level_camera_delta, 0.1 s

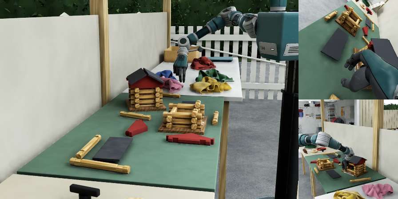R 194 397 2169, -1 100 1, -25 1 -97, 29, tips 15 25 124, 24 69 125, 6 69 125, -10 40 65, -21 39 59. Base. Camera 524, 0 23 97, 100 1 0

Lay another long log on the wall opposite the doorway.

R459521547500510500504t500497500i500502500m500502500r500500501l500500500 B500500500
